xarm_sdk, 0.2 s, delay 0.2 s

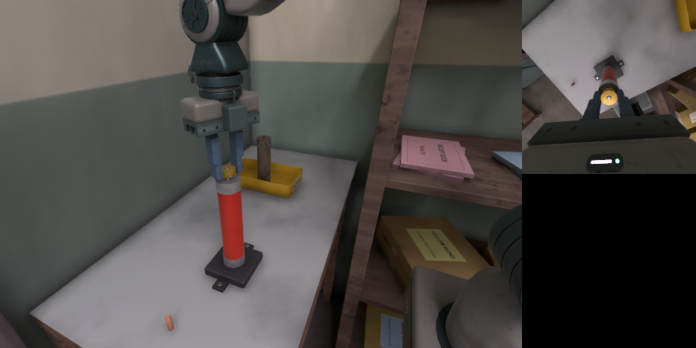R 492 -14 227, 0 0 -100, -40 -92 0, 29. Camera 255 323 424, 41 -79 -46, -89 -45 -1
arm.set_servo_cartesian([491.9, -13.6, 226.7, 179.8, -0.2, -23.7])
arm.set_gripper_position(222)

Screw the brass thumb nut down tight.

arm.set_servo_cartesian([491.9, -13.6, 226.5, 180.0, -0.3, -81.6])
arm.set_gripper_position(147)
